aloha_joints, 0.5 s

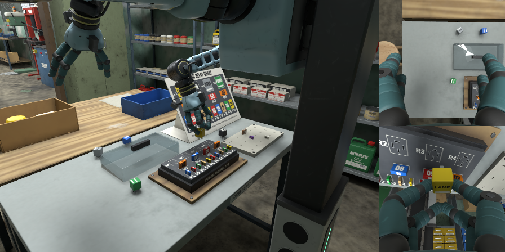R joints 60 20 -95 96 -98 91 -26, 290 -46 140, -40 -13 -91, 25 -97 3, 21, tips 20 -18 129, 19 19 131, -19 4 126, -19 -5 125. L joints 113 86 -110 136 -108 74 -37, 436 295 368, 45 0 -89, 0 -100 0, 112, tips 19 66 131, 19 -66 131, -19 -66 131, -19 66 131. Torso joints 860. Base. Camera -220 600 491, 62 -69 -38, -74 -67 0
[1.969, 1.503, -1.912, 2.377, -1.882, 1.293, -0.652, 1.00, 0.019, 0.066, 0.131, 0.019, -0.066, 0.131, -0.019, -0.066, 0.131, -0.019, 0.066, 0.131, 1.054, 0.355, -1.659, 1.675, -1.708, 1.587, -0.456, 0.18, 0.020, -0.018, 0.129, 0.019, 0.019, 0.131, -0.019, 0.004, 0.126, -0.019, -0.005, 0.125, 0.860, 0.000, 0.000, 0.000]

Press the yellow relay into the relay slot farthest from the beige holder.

[1.969, 1.503, -1.912, 2.378, -1.881, 1.292, -0.651, 1.00, 0.019, 0.066, 0.131, 0.019, -0.066, 0.131, -0.019, -0.066, 0.131, -0.019, 0.066, 0.131, 1.017, -0.017, -1.620, 1.308, -1.704, 1.535, -0.268, 0.05, 0.019, 0.013, 0.112, 0.019, -0.028, 0.094, -0.019, -0.026, 0.102, -0.019, 0.025, 0.101, 0.860, 0.000, 0.000, 0.000]
